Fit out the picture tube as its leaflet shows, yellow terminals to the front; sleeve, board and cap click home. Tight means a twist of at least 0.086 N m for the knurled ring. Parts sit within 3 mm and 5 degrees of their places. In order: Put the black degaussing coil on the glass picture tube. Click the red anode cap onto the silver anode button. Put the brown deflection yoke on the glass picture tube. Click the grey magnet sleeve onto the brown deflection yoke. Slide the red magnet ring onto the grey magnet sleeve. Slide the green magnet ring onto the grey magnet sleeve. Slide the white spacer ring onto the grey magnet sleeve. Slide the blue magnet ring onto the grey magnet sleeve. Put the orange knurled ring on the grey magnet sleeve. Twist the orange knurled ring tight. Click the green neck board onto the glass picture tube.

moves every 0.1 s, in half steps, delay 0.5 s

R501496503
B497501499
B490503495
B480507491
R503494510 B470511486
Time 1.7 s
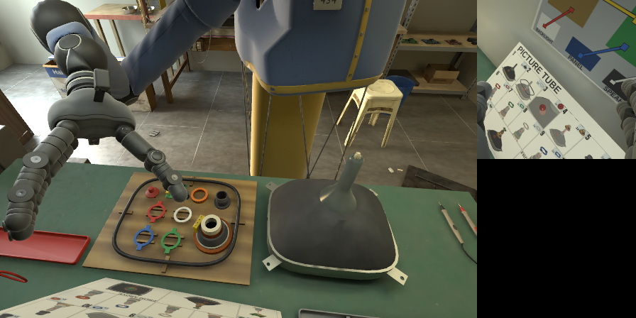C545 R456568298536534413421463452152t500408677i515590678m485590678e397607450

B461514482
B452517478
B446520475
B441522472
B437523470
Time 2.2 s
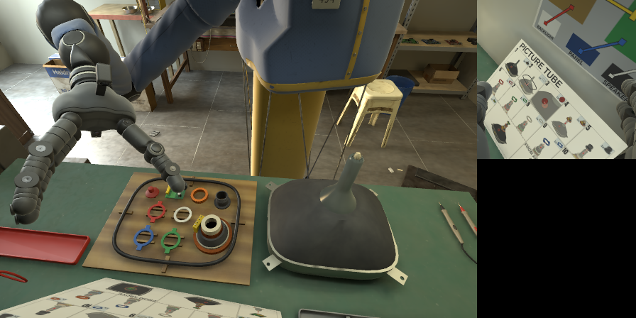C545 R454568306535535413420463453152t500408677i515590678m485590678e398607457

B434524469
B434524469
B436523470
B439522471
B445520474
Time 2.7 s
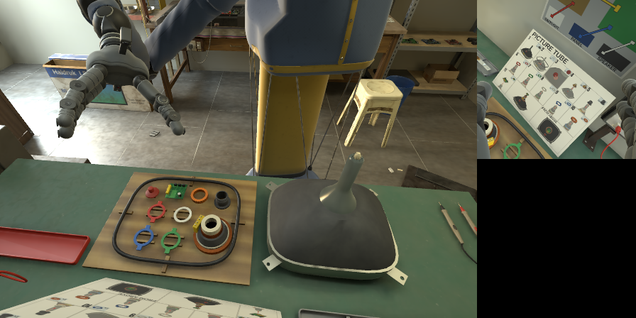C545 R447568345527534410416463461152t500408677i515590678m485590678e404607496

B451518477
B459515481
B468512485
B478508489
B488504494
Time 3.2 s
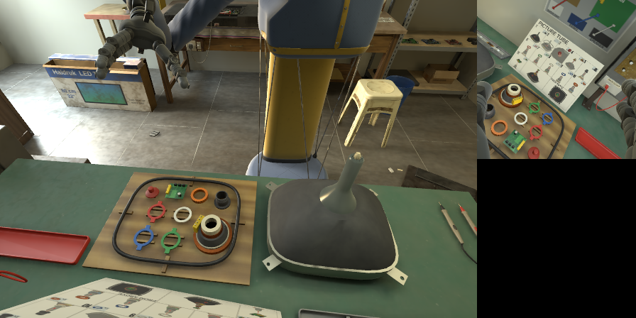C545 R443567393517534408412463470152t500408677i515590678m485590678e417607548

hold
hold
hold
hold
hold
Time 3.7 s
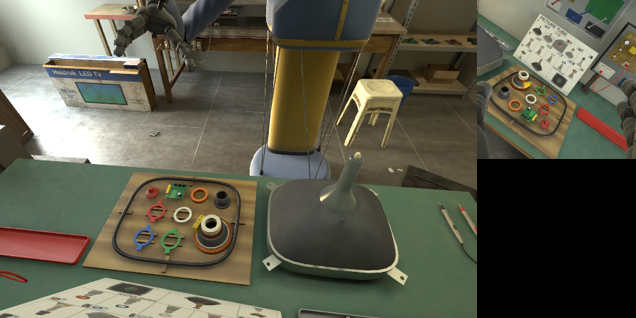C545 R443567418512534407410463475152t500408677i515590678m485590678e427607577

hold
hold
hold
Re510512497
Re516524484
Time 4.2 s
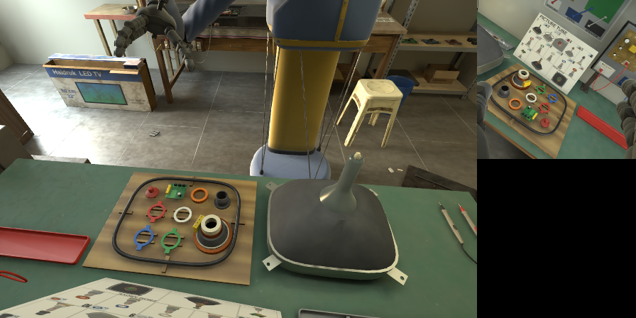C545 R443568418512534407410463475152t500408677i515590678m485590678e428607579

Re519532475
Re520534473
Re520532473
R503498497501500503500t500504500i500496500m500496500e510522470
R508512477510496520500t500512500i500488500m500488500e469482462
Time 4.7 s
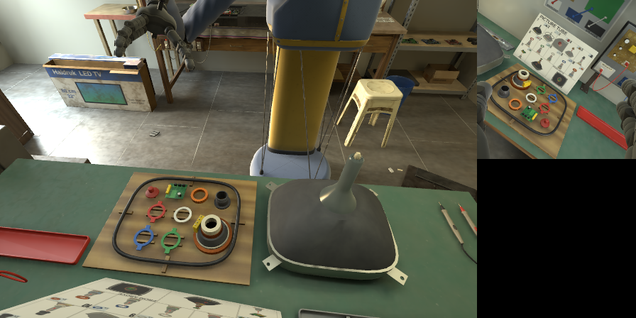C545 R443568417512534407410463475152t500408677i515590678m485590678e428608578

R513528456520490539500e425436453
R513528451523488544500t500510499i500490499m500490499e409410451
R510524459522488539500t500507499i500490499m500490499
R510520465519488536500t500506500i500489500m500489500
R510518470519488536500t500506500i500488500m500488500e436420442
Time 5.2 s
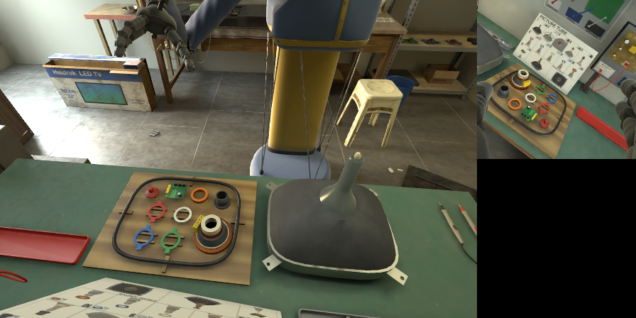C545 R443568417511535407411462475152t500411677i515587679m485587679e432615571

R510518470519486536500t500507500i500487500m500487500e441416437
R511516468521484537500t500508500i500488500m500488500e436396440
R509518467521482537500t500508500i500488500m500488500e437376444
R509514475517484531500t500508500i500488500m500488500
R507508486512488521500t500509500i500488500m500488500
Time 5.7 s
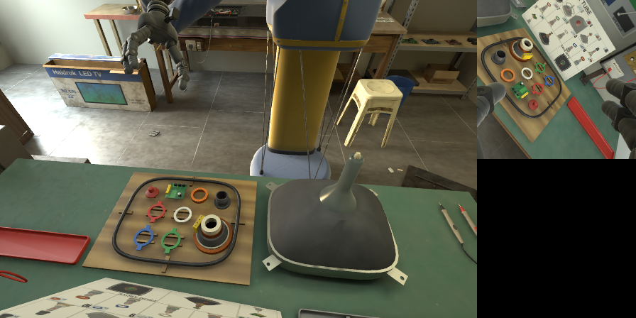C545 R445576405505555417433440456120t500426677i515569678m485569678e411594558

R506504489507490515500t500509500i500488500m500488500
R506504489508490513500t500510500i500488500m500488500
R508504488508490513500t500509500i500488500m500488500e484448480
R506504487508490513500t500512500i500488500m500488500e485446482
R506504489508490513500t500512500i500488500m500488500e493472477
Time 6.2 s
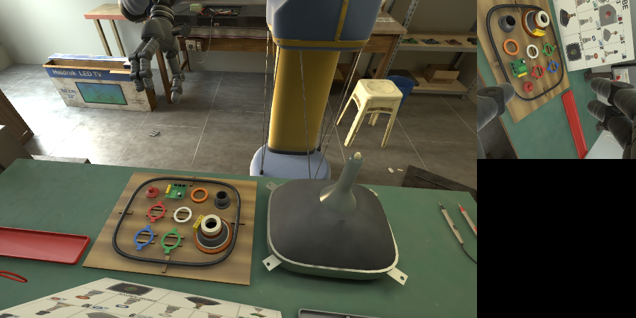C545 R447582397496568427461432438089t500438677i515550678m485550678e395565542

R506504489506492513500t500512500i500488500m500488500e502498469
R506506489506492513500t500512500i500494500m500494500e505514468
R506506489508490513500t500512500i500495500m500495500e506520464
R506506487507488515500t500512500i500496500m500496500e509520461
R507506486507488515500t500506500i500499500m500499500e506510464
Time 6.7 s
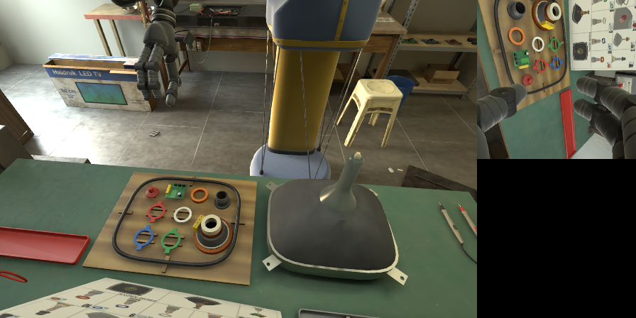C545 R447584394493573432476433430055t500454677i515532678m485532678e390549535

R506506487509488516500t500508498i500492498m500492498e501492466
R506504487509488516500t500505500i500499500m500499500e498478470
R506504487507488515500t500507498i500495499m500495499e495468477
R506506487507488515500t500499501i500502501m500502501e495464479
R504506489507488515500t500500501e494458481
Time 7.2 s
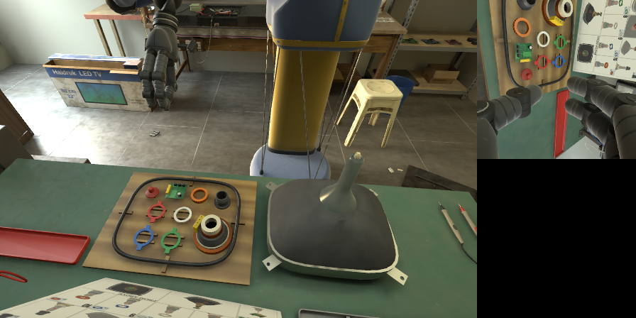C545 R448587391490576436491435424026t500472677i515521678m485521678e391553524

R505508487509486516500e495462477
R505510485511482518500e495466477
R508510482511480518500i500501500m500501500e499470472
R508510482511480518500e499466472
R508512484511480518500e502466471
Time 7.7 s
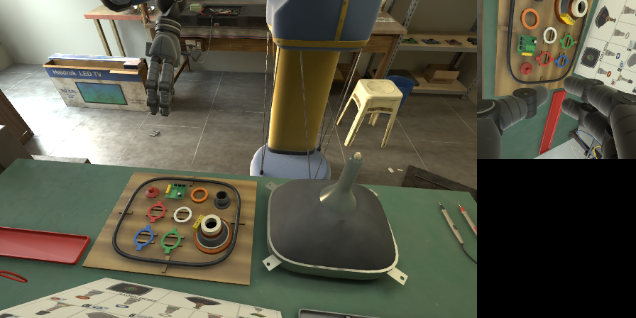C545 R449589387486579440509441420017t500478676i515518678m485518678e391548514

R509516475512470525500e504470465
R511524463515456535500e513482450
R514530454517446542500e515490444
R513534450518440545500
R513536450517436544500e514510460
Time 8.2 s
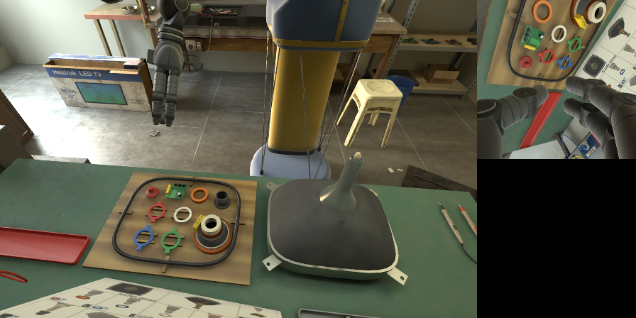C545 R450593382482582445532452418019t500478677i515520678m485520678e391540505

R514536448515432543500e510508472
R513534450512432540500
R513534450511432536500
R511536449512432534500
R512536447512430534500
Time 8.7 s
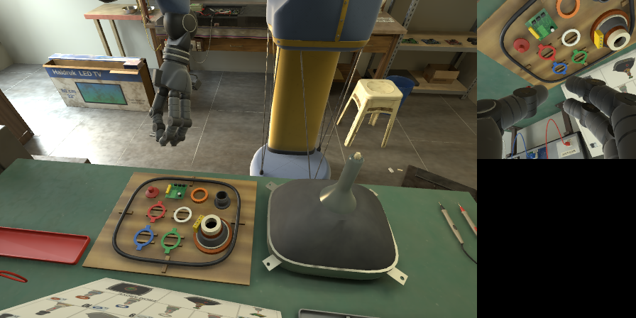C545 R452601370478583449577482438019t500478677i515520678m485520678e394536491

R513536445512430532500
R511536443516430533500
R513540439519430532500e522510455
R513540437522428529500e528504444
R514540435525428526500e537502430
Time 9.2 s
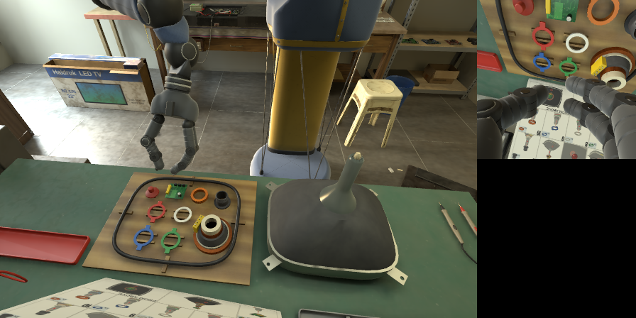C545 R455612356482583447598518495019t500478677i515520678m485520678e397539483

R515544431528428524500
R517546427529430521500
R517548426530434517500
R517548426529440514500e589486385
R517542434521456512500e587488397
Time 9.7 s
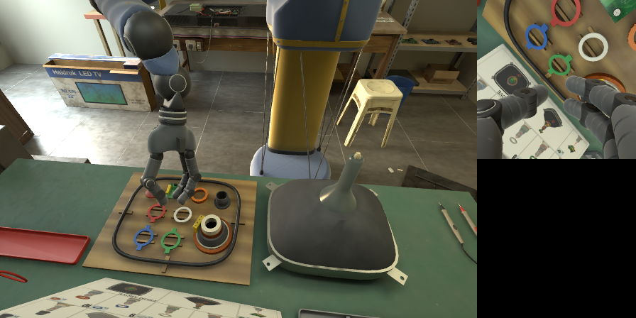C545 R458624340491588454572538558019t500478677i515520678m485520678e403542471

R512530447513476506500e570496425
R507518473505490504500
R503504491
hold
R501494503
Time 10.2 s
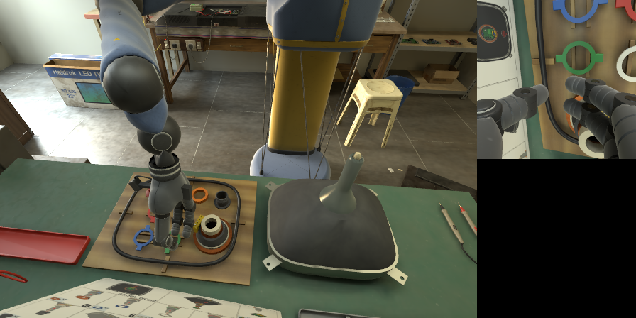C545 R461638321498597476519524595019t500478677i515520678m485520678e421541445

hold
hold
hold
R503494503
hold
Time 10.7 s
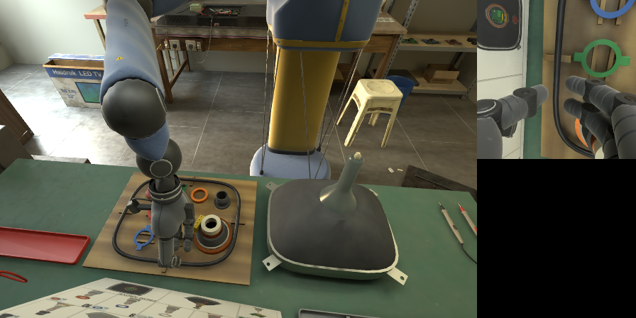C545 R462641315498598480512520597019t500478677i515520678m485520678e430540434

R503494503
hold
hold
R501502496507500498500
R501510490515500499500
R503518486517500500500
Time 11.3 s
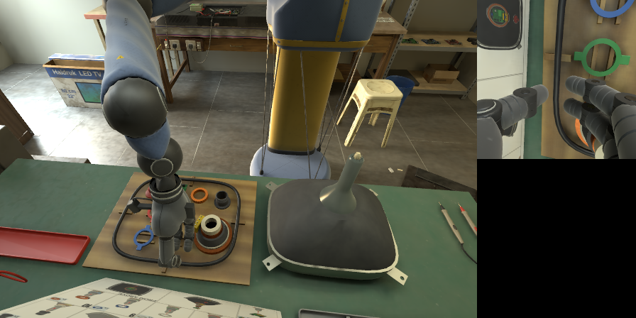C545 R463641315497598480512521597019t500478677i515520678m485520678e429540435

R504524489513500498500
R501528496
R501526503502500501500
R501518504
R501512503
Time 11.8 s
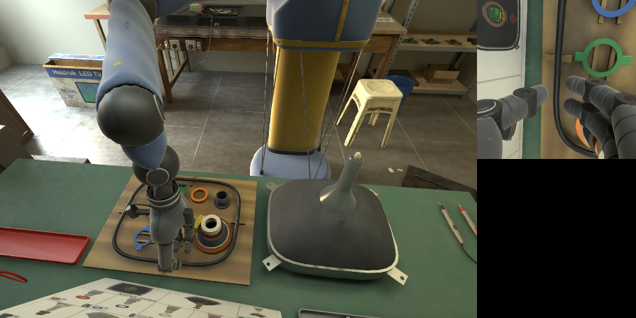C545 R463643314499599486512514598019t500478677i515520678m485520678e434540431

hold
hold
R504502501
R504504501t500505499i500497500m500496500
Rt500506499i500496500
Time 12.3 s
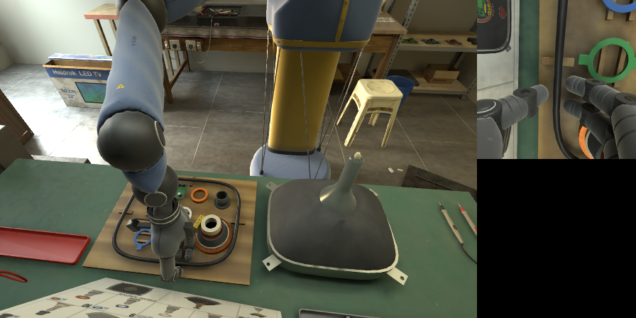C545 R462650313499600491512509599019t500478677i515520678m485520678e441542425

Rt500505500m500496500
Rt500504500i500496500m500496500
Rt500504501i500497501m500496501
Rt500499500i500497501m500500501
Rt500504498i500498499m500498499
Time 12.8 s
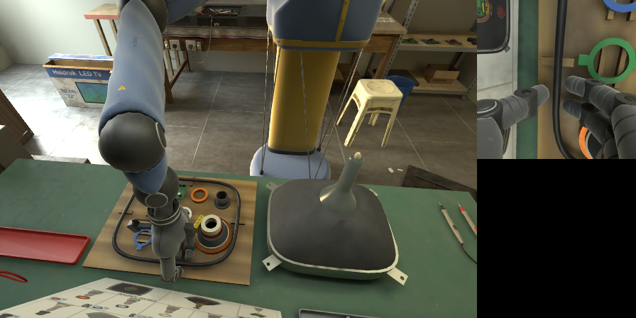C545 R462650313499600491512509599015t500481676i515519678m485518678e441543425

Rt500515493i500490496m500490496
Rt500525487i500484492m500483492
Rt500526486i500482491m500481491
Ri500481492
Rm500481492
hold
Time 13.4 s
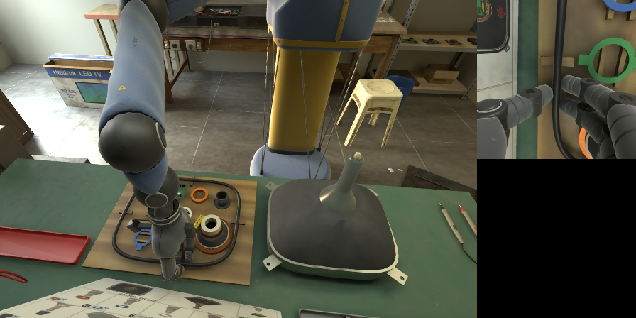C545 R462650313499600491512509599008t500484677i515514678m485515678e441543425

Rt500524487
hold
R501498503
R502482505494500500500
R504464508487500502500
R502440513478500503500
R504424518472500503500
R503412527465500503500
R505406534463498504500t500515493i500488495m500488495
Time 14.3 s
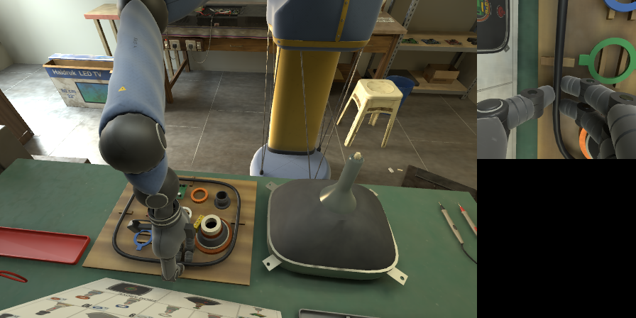C545 R462650313499600491512509599004t500487675i515513677m485514677e441543425

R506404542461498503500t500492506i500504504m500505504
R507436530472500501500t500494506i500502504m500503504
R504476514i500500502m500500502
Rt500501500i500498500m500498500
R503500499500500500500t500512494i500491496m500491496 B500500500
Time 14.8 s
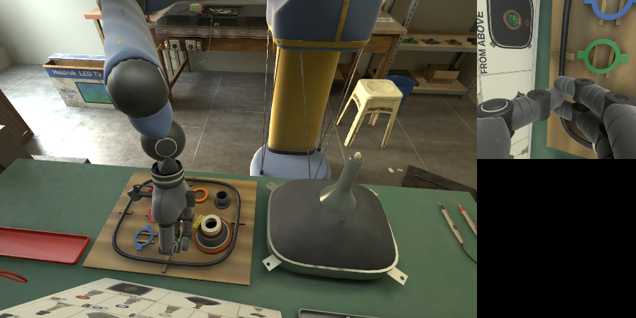C545 R463633317496594467511533594000t500497671i515506674m485506674e423539441

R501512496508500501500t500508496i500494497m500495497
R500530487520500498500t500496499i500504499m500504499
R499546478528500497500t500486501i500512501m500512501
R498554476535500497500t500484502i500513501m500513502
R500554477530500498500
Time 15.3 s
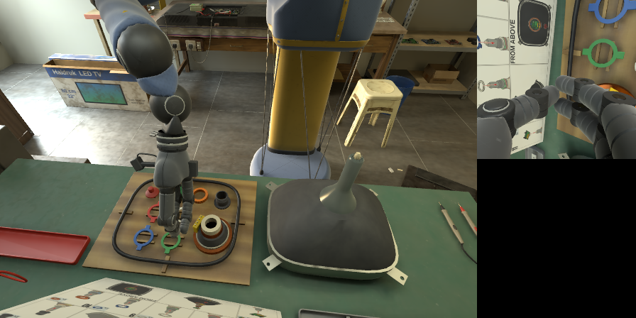C545 R463623321495588453510547587000t500493676i515507678m485508678e412537455

R501550479520500498500t500495501
R499532489511500499500
R501510498
R502498501499500502500
hold
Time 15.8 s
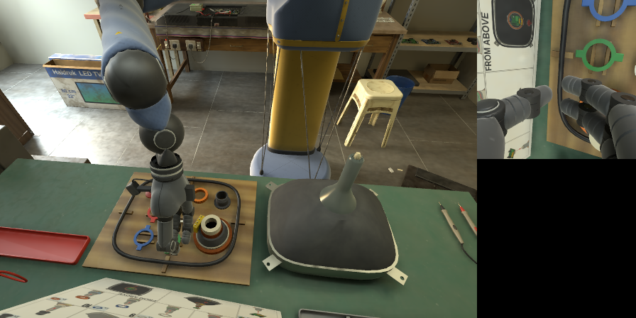C545 R463634316497596473511527596014t500481676i515517678m485517678e422538442

hold
R503504499504500499500
R502510494513500500500
R503518492515500499500
R502526494515500499500
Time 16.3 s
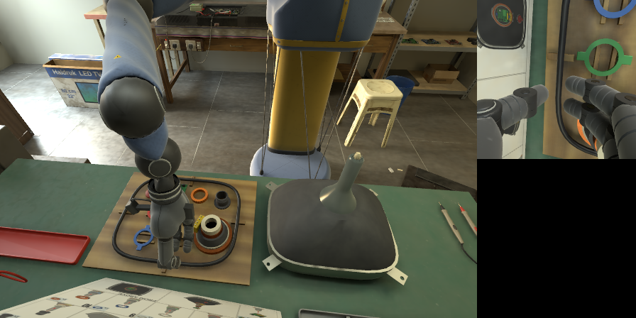C545 R463640314498598480511521597019t500479677i515520678m485520678e430540434

R501528498
R502526501504500501500
R501520503
R501514503
R501508503
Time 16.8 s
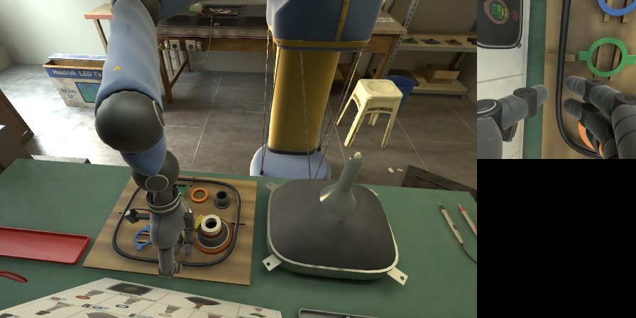C545 R463644313499599488511512599019t500479677i515520678m485520678e436540429

hold
hold
hold
R502504501t500505500i500497501m500497501
Ri500496501m500496501
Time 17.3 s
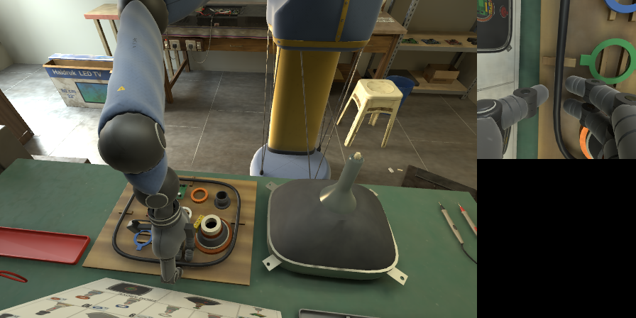C545 R462650312499600491511509599019t500479677i515520678m485520678e441543425

Rt500506499i500496500m500496500
Rt500506500i500495500m500495500
Rt500505500i500495500m500495500
Rt500499500i500500501m500500501
Rt500509495i500493497m500493497
Rt500519490i500485493m500485493
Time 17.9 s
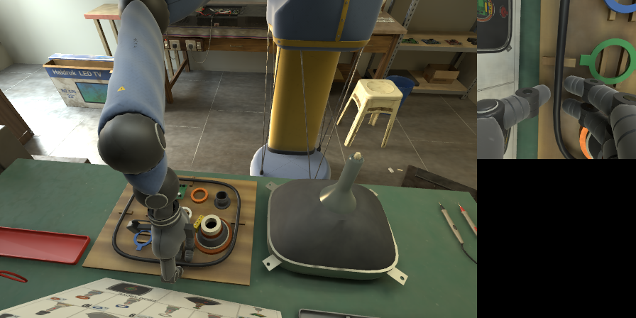C545 R462650312499600491511509599013t500482677i515518678m485518678e442543425

Rt500526486i500480491m500480491
hold
hold
R504484506494500500500
R504464508487500502500
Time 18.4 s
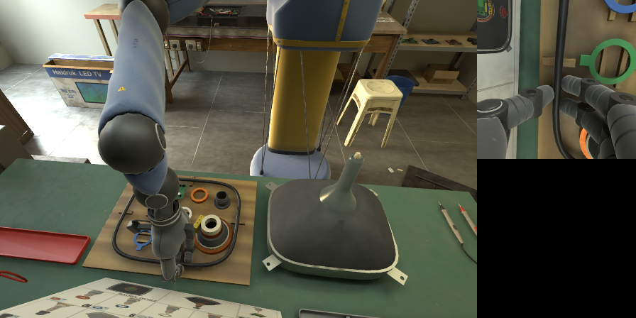C545 R462650312499600491511509599005t500486676i515514678m485514678e442543425

R502440513478500503500
R504424518472500503500
R505412529465500503500
R507404536461500503500
R506400544458500505500e411480605
R508400551456500504500
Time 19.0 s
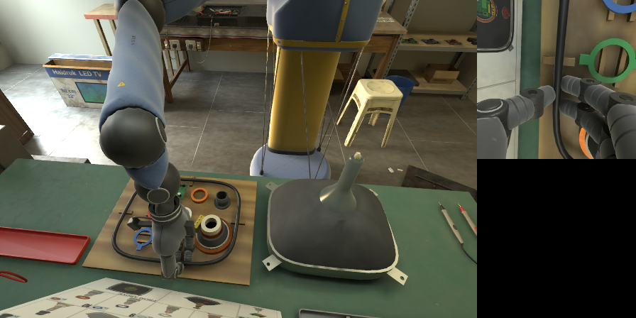C545 R462648313498599487511513599004t500487675i515514677m485514677e437543428

R509402560454498503500
R510410569454498503500
R511416578454500503500
R514422583454500503500
R513430589456498504500
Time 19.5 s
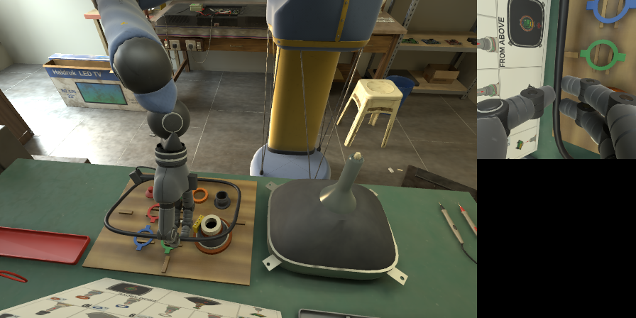C545 R463625319494590457510544589004t500488675i515514677m485514677e414538451

R512438593460498505500
R510448592469498504500
R512456589478500501500t500523488i500480491e472482600
R512456582485500501500e479478586
R510448573489498501500e486474576
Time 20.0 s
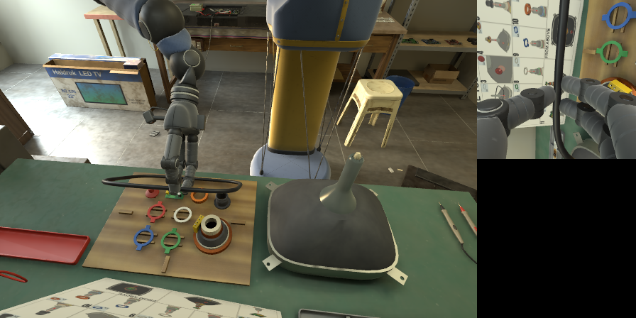C545 R465602337490565425508576564004t500488675i515514677m485514677e397535483

R510432550e489468551
R512416525497498501500i500477489m500479490
R532416500499494502500
R555426483502488501500
R583448469502482501500
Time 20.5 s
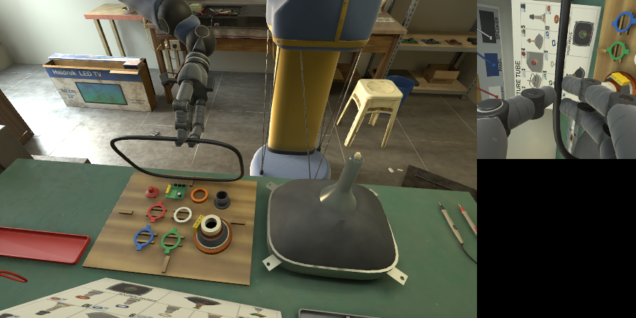C545 R468588360489544411505590544003t500488675i515515678m485514678e389532511

R597470464500478500500t500521490
R605484467500478500500
R607486472500480500500e520508424
R610486477500480500500
R610488481500480500500
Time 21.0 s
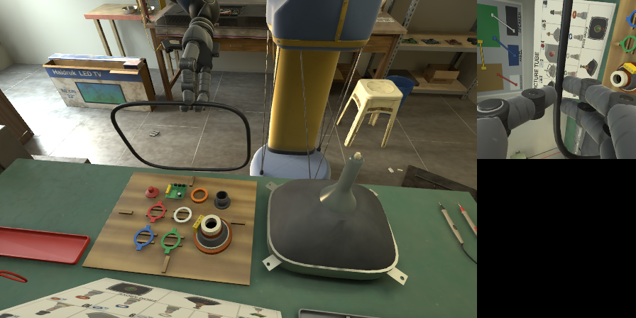C545 R475569366494542409503591541003t500489674i515516678m485515678e388526512

R613490486500482500500
R613492491500486500500
R613494497499488502500e538504414
R614494501499488502500e542502415
R614494506502488501500
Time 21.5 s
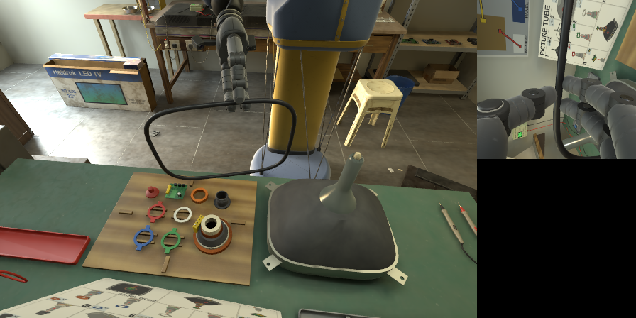C545 R502565357510542410495591541003t500489675i515516678m485515678e393529491

R613496505502490501500
R608496493506494502500
R600498473511498504500e589468385
R585498449519504507500e600446378
R565500429523508508500t500520490i500476488e603444394
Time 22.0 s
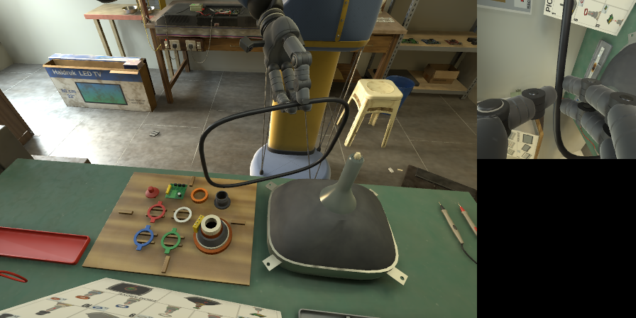C545 R531564354522541412490591540003t500489675i515516678m485515678e404531466

R548502417529512508500e601444404
R532508414531516509500e600446414
R521514414535522510500e605444424
R514524418537526509500e606422433
R505536424538528507500e601404446
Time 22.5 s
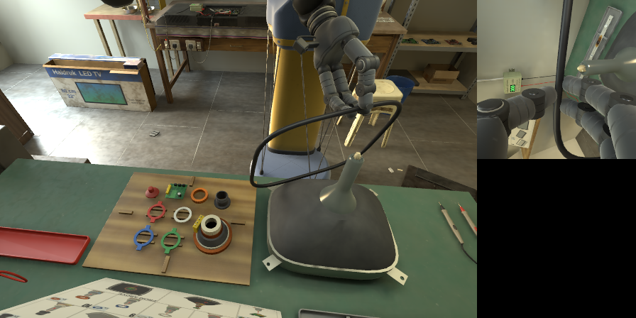C545 R557564349525548416486588546003t500489675i515515678m485515678e425526437

R496546431537530504500e595412459
R491544442533528503500e586432466
R487554453530524500500e578450472
R487554464525520500500e566454481
R488544473522514499500e555474483
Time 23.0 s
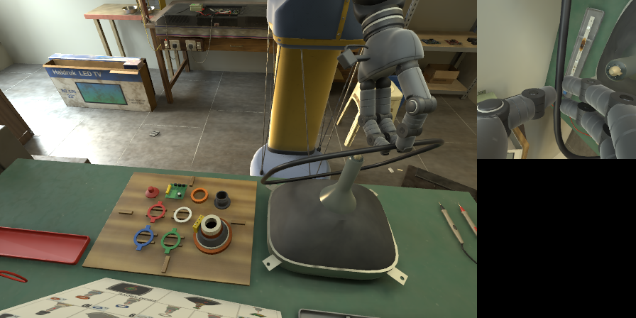C545 R565569326510572431491570571003t500489675i515515678m485515678e452510415

R496524488513508500500
hold
hold
Rt500519491i500476488m500478489
R504500501502500501500
